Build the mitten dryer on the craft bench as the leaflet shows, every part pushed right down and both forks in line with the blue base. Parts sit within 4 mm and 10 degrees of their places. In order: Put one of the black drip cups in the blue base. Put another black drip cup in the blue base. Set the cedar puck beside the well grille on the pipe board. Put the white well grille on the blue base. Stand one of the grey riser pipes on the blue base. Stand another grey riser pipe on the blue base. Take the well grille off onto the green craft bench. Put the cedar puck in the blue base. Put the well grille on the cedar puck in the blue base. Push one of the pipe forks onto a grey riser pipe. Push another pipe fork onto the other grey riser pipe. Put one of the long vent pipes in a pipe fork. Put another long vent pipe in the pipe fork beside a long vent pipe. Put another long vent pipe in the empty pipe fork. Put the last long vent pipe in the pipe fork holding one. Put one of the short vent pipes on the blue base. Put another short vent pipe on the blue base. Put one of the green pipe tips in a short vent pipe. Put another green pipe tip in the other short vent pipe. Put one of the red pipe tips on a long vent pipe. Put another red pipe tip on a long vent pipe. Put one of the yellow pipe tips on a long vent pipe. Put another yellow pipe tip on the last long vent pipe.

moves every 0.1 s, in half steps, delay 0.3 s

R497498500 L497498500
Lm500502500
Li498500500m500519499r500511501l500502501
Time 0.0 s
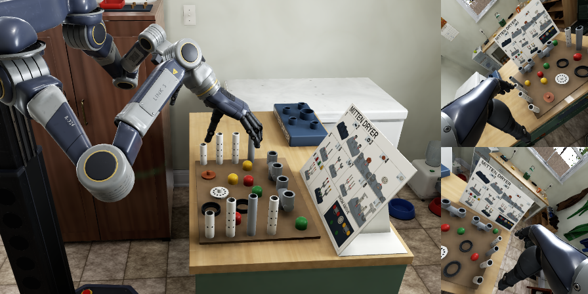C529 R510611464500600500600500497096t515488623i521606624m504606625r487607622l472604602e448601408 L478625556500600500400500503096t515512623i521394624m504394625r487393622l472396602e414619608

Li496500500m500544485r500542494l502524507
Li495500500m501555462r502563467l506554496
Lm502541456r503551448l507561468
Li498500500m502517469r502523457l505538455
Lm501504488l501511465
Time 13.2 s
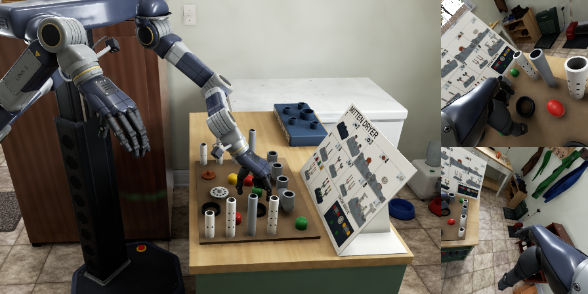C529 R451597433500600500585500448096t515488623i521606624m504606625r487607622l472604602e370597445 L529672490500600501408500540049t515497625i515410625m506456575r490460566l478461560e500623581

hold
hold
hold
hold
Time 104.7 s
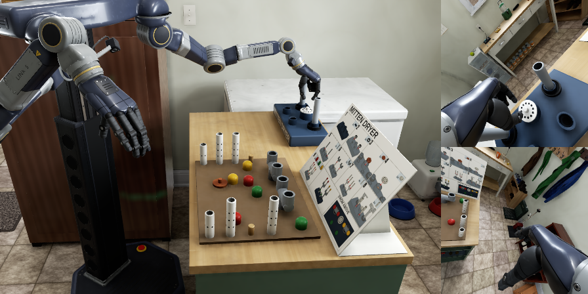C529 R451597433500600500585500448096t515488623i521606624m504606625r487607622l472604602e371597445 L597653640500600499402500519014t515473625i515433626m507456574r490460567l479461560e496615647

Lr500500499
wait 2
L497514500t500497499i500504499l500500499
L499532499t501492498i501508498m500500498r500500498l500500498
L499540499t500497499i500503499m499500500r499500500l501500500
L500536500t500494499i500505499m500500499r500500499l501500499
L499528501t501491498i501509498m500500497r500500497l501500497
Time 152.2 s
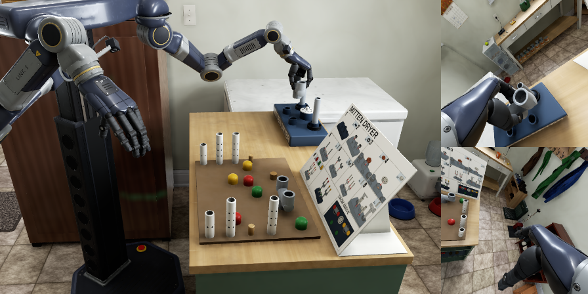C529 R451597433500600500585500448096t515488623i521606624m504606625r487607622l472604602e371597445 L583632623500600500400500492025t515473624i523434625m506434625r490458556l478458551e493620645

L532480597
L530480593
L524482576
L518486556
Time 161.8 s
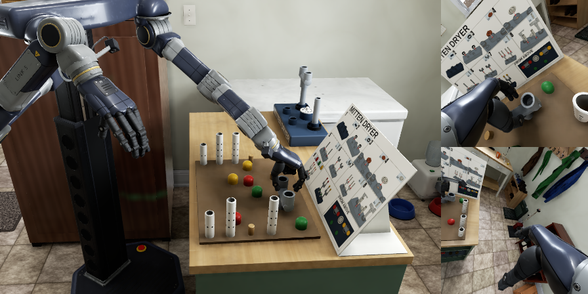C529 R451597433500600500585500448096t515488623i521606624m504606625r487607622l472604602e370597445 L553669493500600500400500492034t515476624i523427625m507426625r490459565l479461559e497615566

L499510504
hold
hold
hold
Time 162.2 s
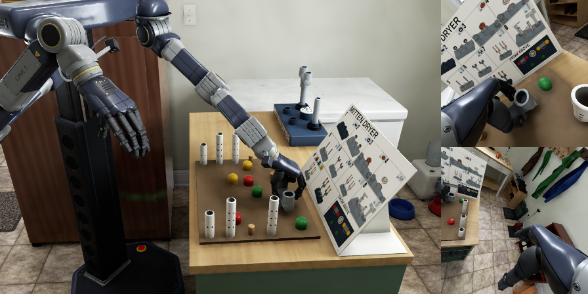C529 R451597433500600500585500448096t515488623i521606624m504606625r487607622l472604602e370597445 L553674493500600500400500492042t515481624i523425625m507425626r490460566l479461560e495616565

hold
L497500503t500496500i500504500m500505499
Lt500495500
Li500504500m500505500
Lt500496500i500504500m500504500
Lt500497500i500504500m500504500
Lt500497500i500504500m500505500
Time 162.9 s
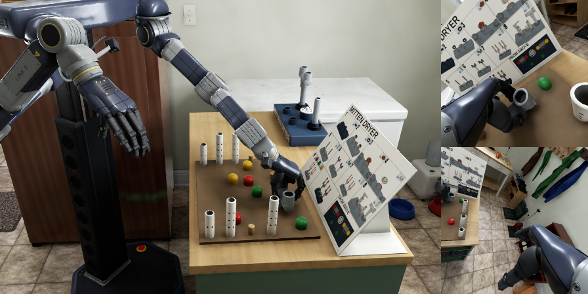C529 R451597433500600500585500448096t515488623i521606624m504606625r487607622l472604602e370597445 L552674493500600500400500492034t515478624i523428625m507429625r490460566l479461560e495616565

Lt500499500i500504500m499500500
Lt500501500i500505500m500499500
Lt500495499i500501499m500503499r500500499
Lt501484496i499505498m500508497r500500497l500499498
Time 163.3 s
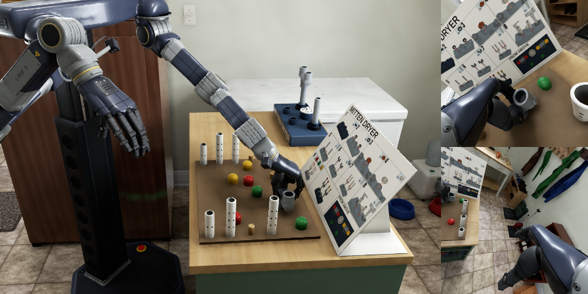C529 R451597433500600500585500448096t515488623i521606624m504606625r487607622l472604602e370597445 L552674493500600500400500492028t515476624i523433625m507433625r490460566l479461560e495616565

L499496504t502475493i499509497m499512496l501500497
L499484504t502475492i499512497m499512496r500500497l501499497
L500472503m499513495r500500497l501499497
L500476503r500500497
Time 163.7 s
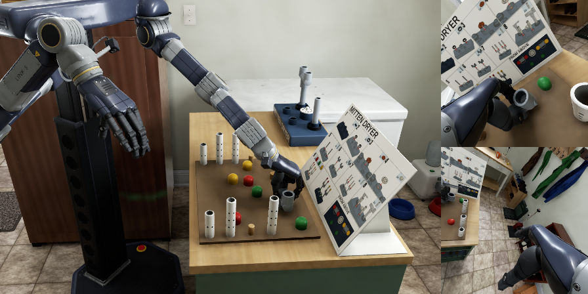C529 R451597433500600500585500448096t515488623i521606624m504606625r487607622l472604602e370597445 L552674493500600500400500492026t515474624i523434625m506434625r490460565l478461558e495616565

Lr500500497l500500498
L499496504r500500497l500500498
hold
Li498512496r500499497l500499498
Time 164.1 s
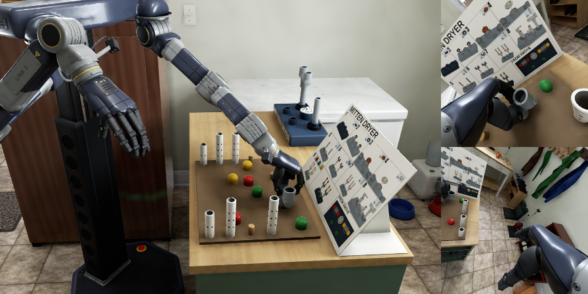C529 R451597433500600500585500448096t515488623i521606624m504606625r487607622l472604602e370597445 L553670493500600500400500492025t515473624i524434625m506434625r490460561l479460555e496616565

hold
L499494504
L497474503t502476492r499499499l500499499
L499450504e514480503
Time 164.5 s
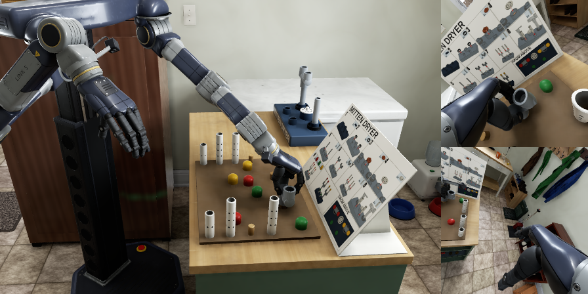C529 R451597433500600500585500448096t515488623i521606624m504606625r487607622l472604602e370597445 L553670493500600500400500492025t515473624i524434625m506434625r491460558l479459553e496615565

L505426515
L511414532r500498499
L518420556
L529432577
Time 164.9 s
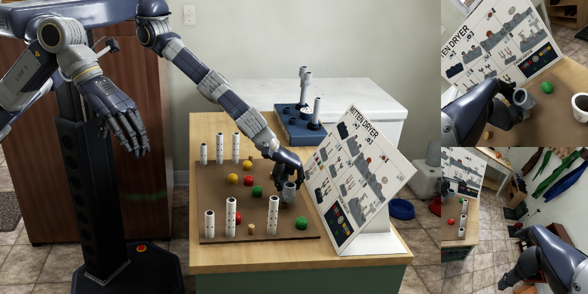C529 R451597433500600500585500448096t515488623i521606624m504606625r487607622l472604602e370597445 L552665493500600500400500492025t515473624i523434625m506434625r490458557l478458552e498614566

L536452593
L538466600e524510573
L538474602e520510575
L539476604e513510570
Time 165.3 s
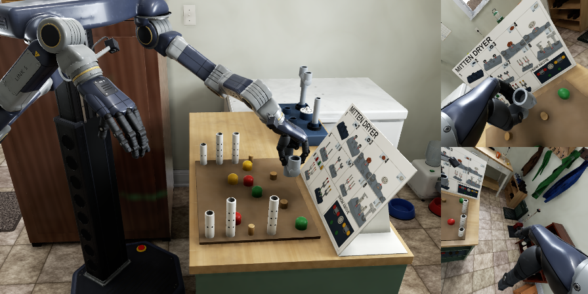C529 R451597433500600500585500448096t515488623i521606624m504606625r487607622l472604602e370597445 L558647506501600500400501492024t515473624i523434625m506434625r490457556l478458551e505614580

L539480604e507510568
L539480604e506506566
L538478602e503502564
L539478601
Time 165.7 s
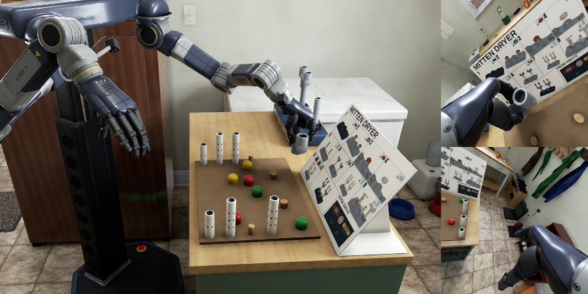C529 R451597433500600500585500448096t515488623i521606624m504606625r487607622l472604602e370597445 L567641528500600500400500492024t515473624i523434625m506434625r490457556l478458551e509617596

L540478602
L538480602
L538478602
L538478602e498488551
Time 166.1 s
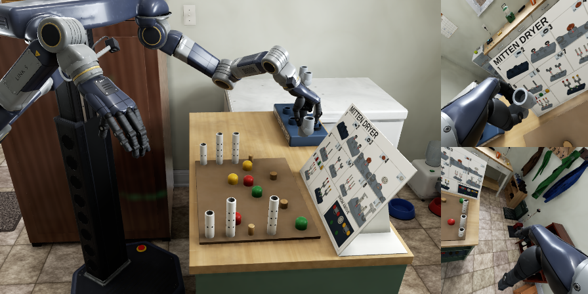C529 R451597433500600500585500448096t515488623i521606624m504606625r487607622l472604602e370597445 L576637550500600500400500492024t515473624i523434625m506434625r490457556l478458551e508618610

L538478602e500482550
L539478601e500482544
L538478602
L538476602
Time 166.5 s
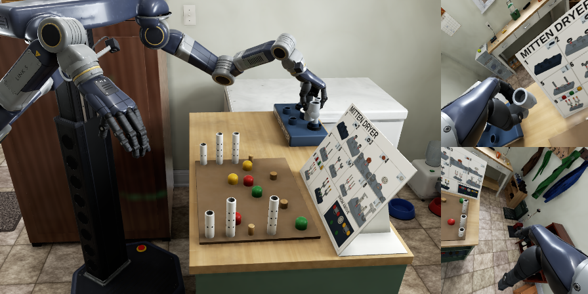C529 R451597433500600500585500448096t515488623i521606624m504606625r487607622l472604602e370597445 L584633570500600500400500492024t515473624i523434625m506434625r490457556l478458551e508617619

L538478600
L536480595
L529482580
L520484560
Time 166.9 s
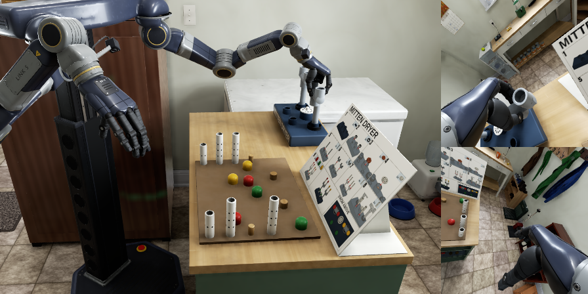C529 R451597433500600500585500448096t515488623i521606624m504606625r487607622l472604602e370597445 L594628595500600500400500492024t515473624i523434625m506434625r490457556l478458551e507612630

L512490539e503480514
L508494524e502486510
L505496515
L502494510
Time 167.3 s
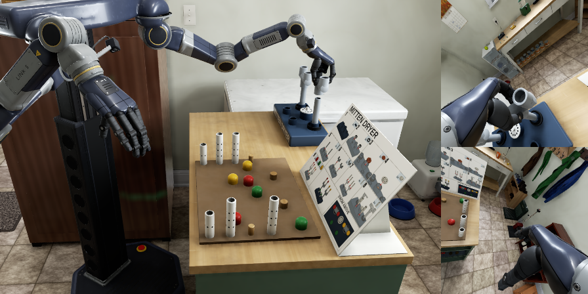C529 R451597433500600500585500448096t515488623i521606624m504606625r487607622l472604602e370597445 L600625611500600499400500492024t515473624i523434625m506434625r490457556l478458551e508607634

hold
L497498503t501476492m500513495
hold
hold
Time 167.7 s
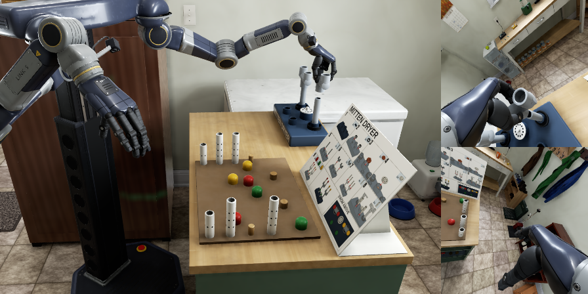C529 R451597433500600500585500448096t515488623i521606624m504606625r487607622l472604602e371597445 L602624613500600500400500492024t515473624i523434625m506434625r490457556l478458551e508606634

hold
hold
hold
L496498496
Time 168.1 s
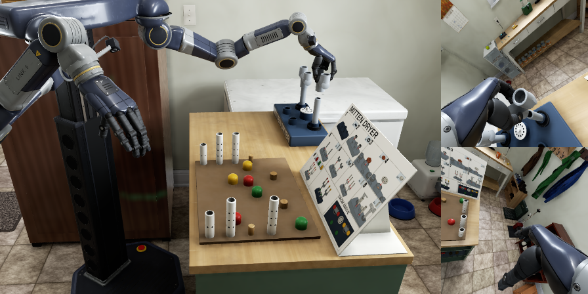C529 R451597433500600500585500448096t515488623i521606624m504606625r487607622l472604602e371597445 L602624614500600500400500492024t515473624i523434625m506434625r490457556l478458551e508606635

hold
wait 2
L494510500500502500500
L493522499500504500500
L494528497
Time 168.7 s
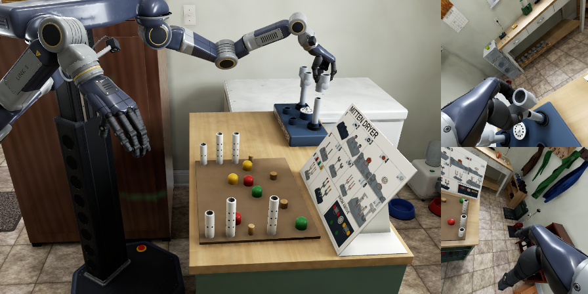C529 R451597433500600500585500448096t515488623i521606624m504606625r487607622l472604602e371597445 L601624613500600500400500492024t515473624i523434625m506434625r490457556l478458551e508606634

L494528497500502500500
L496524499
L497522500
L497520500
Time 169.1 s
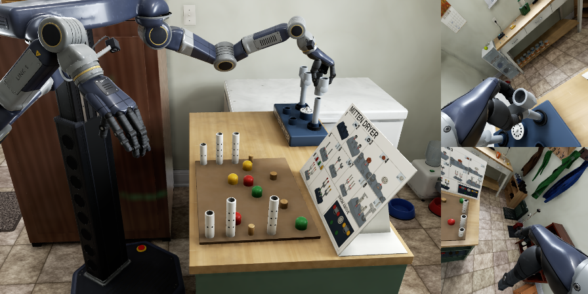C529 R451597433500600500585500448096t515488623i521606624m504606625r487607622l472604602e371597445 L601629613500600500400500494024t515473624i523434625m506434625r490457556l478458551e506610634

L499520499503500500500
L499520499
L496518499
L497510500
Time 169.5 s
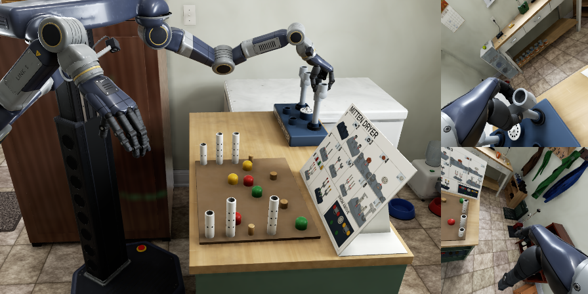C529 R451597433500600500585500448096t515488623i521606624m504606625r487607622l472604602e371597445 L601635612500600500400500495024t515473624i523434625m506434625r490457556l478458551e505613634

hold
hold
hold
L497496500t501488497i499506499m500507498
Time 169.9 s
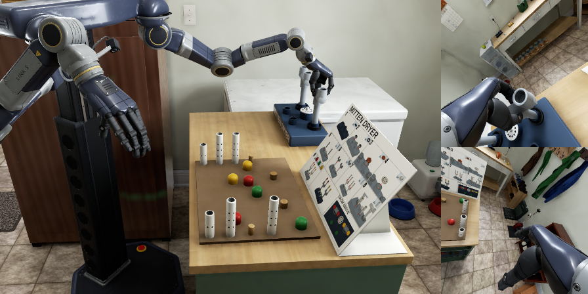C529 R451597433500600500585500448096t515488623i521606624m504606625r487607622l472604602e371597445 L601638612500600501400500495024t515473624i523434625m506434625r490457556l478458551e504614633

Lt501500500i500501500m500501500
Lt500501500i500499500m500499500
Lt500502500i500497500m500497500
Lt500503500i500496500m500496500
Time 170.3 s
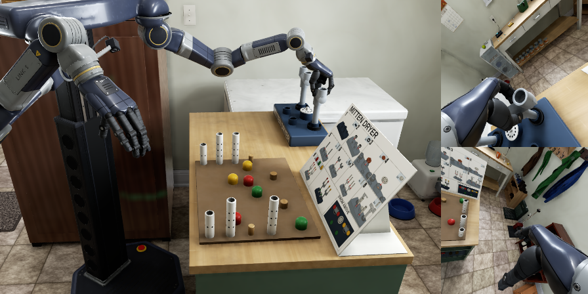C529 R451597433500600500585500448096t515488623i521606624m504606625r487607622l472604602e371597445 L601638612500600501400500495026t515475624i523434625m506434625r490457556l478458551e504614633

Lt500506500i500493500m500492500r500501502l500501501
Lm500494500r500504503l501502505
Lr500501505l500501503
L499494501t500501500i500499500m500500499r500501503l501502503
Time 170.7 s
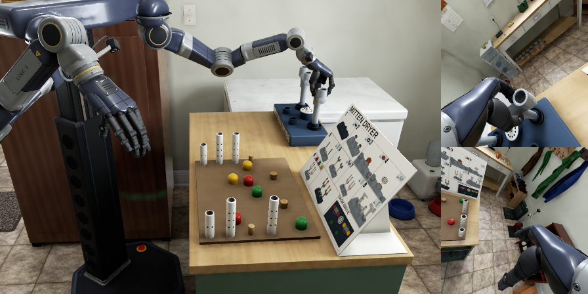C529 R451597433500600500585500448096t515488623i521606624m504606625r487607622l472604602e371597445 L601638612500600501400500495035t515479624i523429625m506429626r490457556l478458551e505614633

L497474500t500499500m500501500r500499505l501502503
L493450499501502501500
L476430488501508501500r500499503l500500502
L456428474500514500500r500500502l500500501e500484514
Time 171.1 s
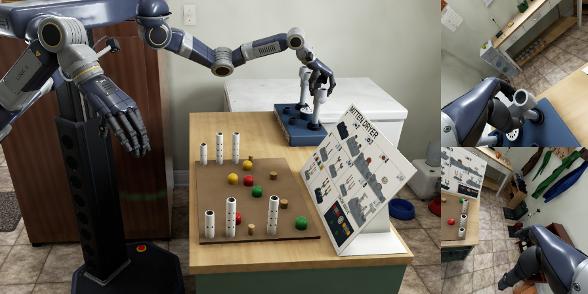C529 R451597433500600500585500448096t515488623i521606624m504606625r487607622l472604602e371597445 L601636612500600501400500495041t515482624i523425625m506426625r490459561l479461556e505613634

L433454463499524499500l500500501e486508520
L421488455500532500500l500500501e473532516
L421512455499536501500r500501501e469540512
L427520458499538501500
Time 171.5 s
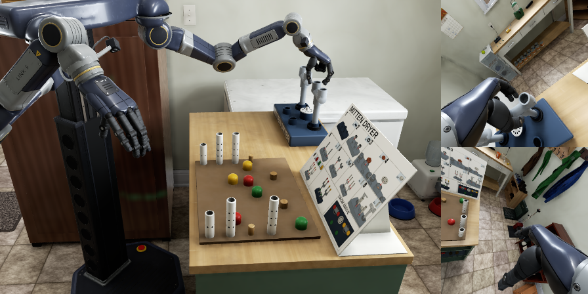C529 R451597433500600500585500448096t515488623i521606624m504606625r487607622l472604602e370597445 L592622607500600502400500506040t515481624i523425625m506426626r490459565l479462558e505611637

L433524460499538501500
L436524463500538503500
L437524465500538503500
L440522465499538501500
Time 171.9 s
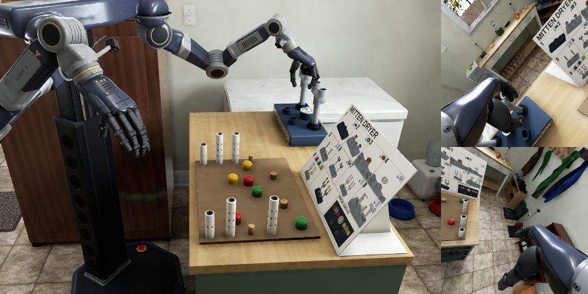C529 R451597433500600500585500448096t515488623i521606624m504606625r487607622l472604602e371597445 L576626597501600501405501533040t515481624i523425625m506426626r490460566l479461559e497620639

L441520466499536501500
L443520467499536501500
L444520469499536501500e479520502
L444520469499536501500e479518502
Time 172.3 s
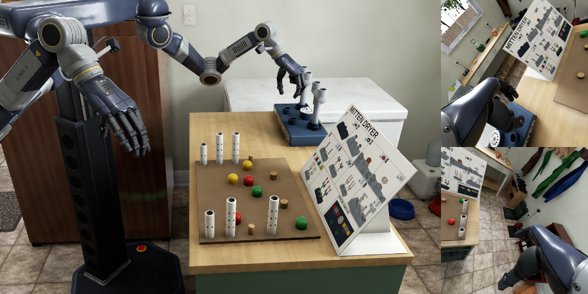C529 R451597433500600500585500448096t515488623i521606624m504606625r487607622l472604602e371597445 L565630591501600501417500555040t515481624i523425625m506426626r490460566l479461559e493625639

L443520467500536500500e480518498
L441520466500538500500
L441520466499538501500
L441520466499536501500
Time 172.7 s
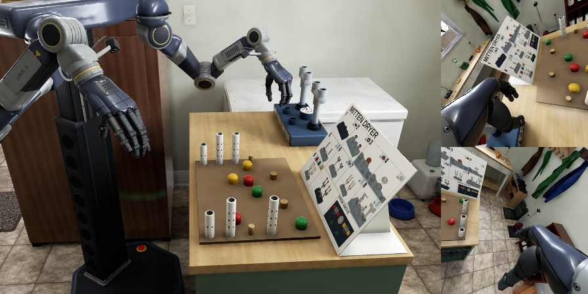C529 R451597433500600500585500448096t515488623i521606624m504606625r487607622l472604602e371597445 L551636582501600501437500578040t515481624i523425625m506426626r490460566l479461559e487631639

L437522465499536501500
L431524462499536501500
L428526459500534500500
L427526458500534500500
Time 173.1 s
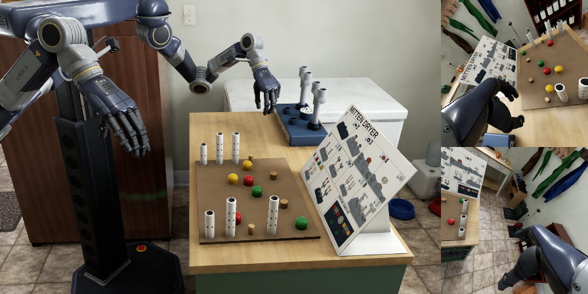C529 R451597433500600500585500448096t515488623i521606624m504606625r487607622l472604602e371597445 L538640574501600500462500592040t515481624i523425625m506426626r490460566l479461559e482636637

L437522465499528501500e484514490
L450516471499520501500
L466512481500512500500
L479508488500506500500
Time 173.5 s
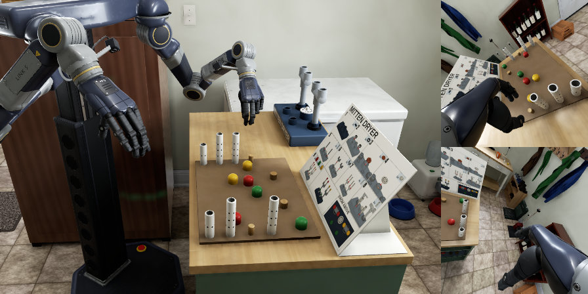C529 R451597433500600500585500448096t515488623i521606624m504606625r487607622l472604602e371597445 L523646565500600500486500599040t515481624i523425625m506426626r490460566l479461559e477640633

L486504495
L491502497499502501500
hold
hold
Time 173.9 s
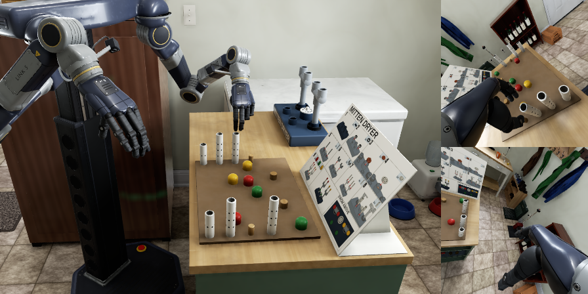C529 R451597433500600500585500448096t515488623i521606624m504606625r487607622l472604602e371597445 L517648562500600500491500600040t515481624i523425625m506426626r490460566l479461559e475642632

hold
hold
hold
L499500504
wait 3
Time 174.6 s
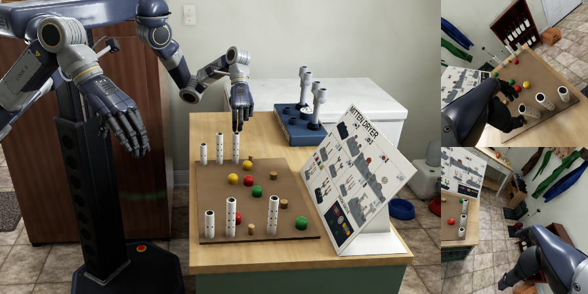C529 R451597433500600500585500448096t515488623i521606624m504606625r487607622l472604602e371597445 L517648562500600500492500600040t515481624i523425625m506426626r490460566l479461559e475642632

L500516500t500497500i500501500m500502500
L499534499t501489498i500505499m500506498r500500498l500499499
L497540500t500496500i500502500m500503500r499500500l500499500
L497538500t500502500m500499500r500500501l500500501
L500530500r500500501
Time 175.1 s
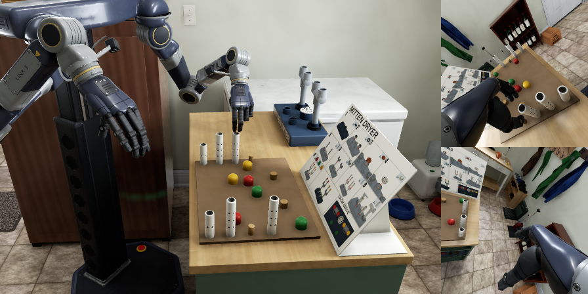C529 R451597433500600500585500448096t515488623i521606624m504606625r487607622l472604602e371597445 L517651562500600499492501600038t515479624i523426625m506427625r490460566l479461559e472644631

L499522501
L497512503
hold
hold
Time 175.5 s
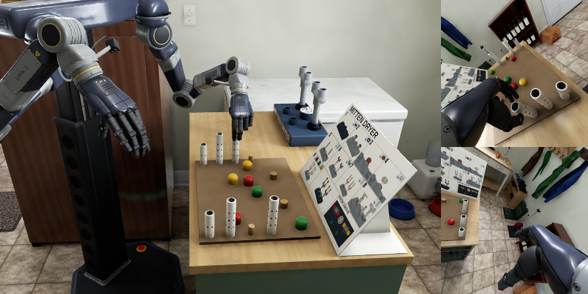C529 R451597433500600500585500448096t515488623i521606624m504606625r487607622l472604602e371597445 L517658561500600500492500600036t515478624i523428625m506428625r490460566l478461560e467647629

L499500501t500496500i500504500m500504500
Lm500505500
L499502501t500496500i500505500
Lt500497500i500505500m500505500
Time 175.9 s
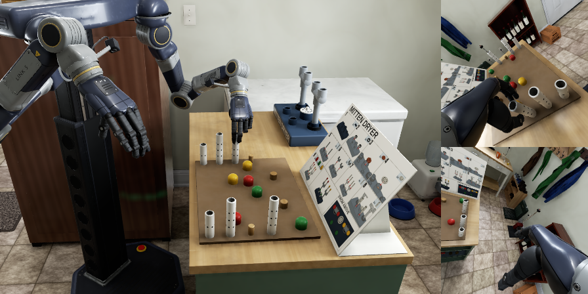C529 R451597433500600500585500448096t515488623i521606624m504606625r487607622l472604602e371597445 L517660561500600500492500600036t515479624i523428625m506428625r490460566l478461560e466647629

Lt500497500i500505500m500505500
Lt500497500i500505500m500505500
Lt500497500i500505500m500505500
Lt500499500i500505500m500501500
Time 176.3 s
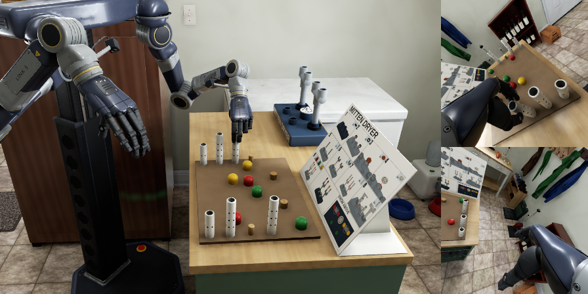C529 R451597433500600500585500448096t515488623i521606624m504606625r487607622l472604602e371597445 L517660561500600500492500600024t515474624i523435625m506435625r490460566l478461560e466647629

L500496503t500501500i500505500m500499500
L500484503t500495499i500501499m500502499
L499472501t501489497i499503498m500505498r500500497l501499498
L499478501t501490498i499501499
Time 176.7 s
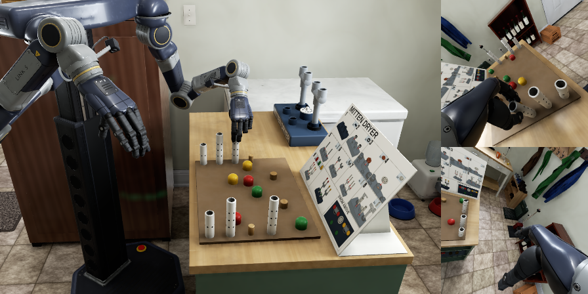C529 R451597433500600500585500448096t515488623i521606624m504606625r487607622l472604602e371597445 L517660561500600500492500600021t515474624i524439626m506437625r490460566l478461560e466647629

Lt500493499m500504499r500500497l501499497
Lt500493498i500503499r500500497
Lt500491498i500505499m500505498r500500497l500500498
Lr500500497l500500498
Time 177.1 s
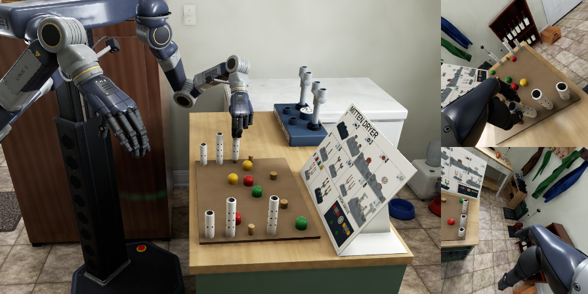C529 R451597433500600500585500448096t515488623i521606624m504606625r487607622l472604602e371597445 L517656561500600500492500600019t516471624i523439625m506437625r490460563l479460557e469646630

Lt500490498m499507498r500500497l500500498
L499494501l500499498
L499474501t500489497i499505498r500499497l500499498
L499452504m500507497l500499498
L506428514500498500500l500499498e554464521
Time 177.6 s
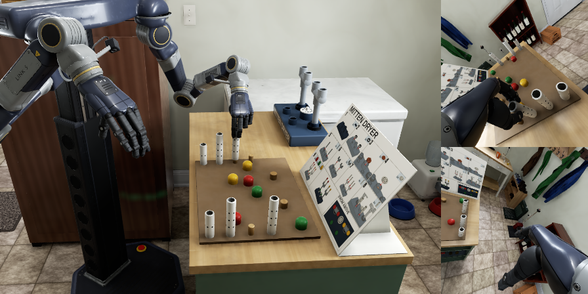C529 R451597433500600500585500448096t515488623i521606624m504606625r487607622l472604602e371597445 L517656561500600500492500600018t516471624i524440625m506438625r490460560l479460555e469646630

L515414525500494500500t501488497r500499499l500499498e563454527
L529418545500486500500m500507497
L541430564500478500500t501486496m500508497r499499499
L550446578500472500500r499499499
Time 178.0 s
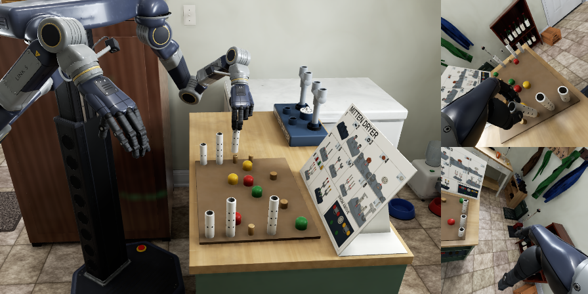C529 R451597433500600500585500448096t515488623i521606624m504606625r487607622l472604602e371597445 L518643563500600500491500600017t515471624i524441625m506438625r490459557l478458552e480639634

L554460582500468500500
L553470581501464501500r500499500
L550474578500464500500e499478530
L548478574500462500500e498480528
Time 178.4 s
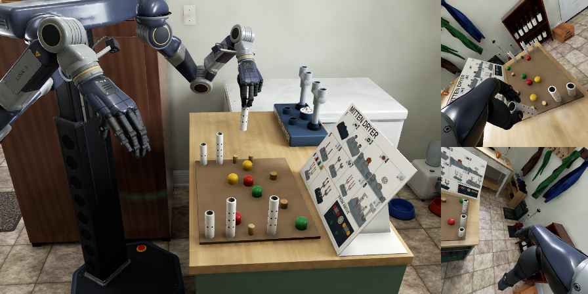C529 R451597433500600500585500448096t515488623i521606624m504606625r487607622l472604602e371597445 L528630577500600500473500596017t516471624i524440625m506438626r490458556l478458551e484632640

L545478571500462500500e500482523
L542478566501464499500e502482518
L541480564501464499500e502482518
L540480563500462500500
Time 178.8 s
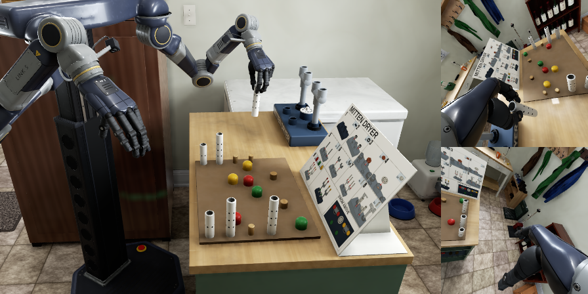C529 R451597433500600500585500448096t515488623i521606624m504606625r487607622l472604602e371597445 L539624593499600499447500585017t516471624i524440625m506438626r490457556l478458551e484628646

L540480563500462500500
L539480560501464499500
L539482560501464499500
L539480560501462499500
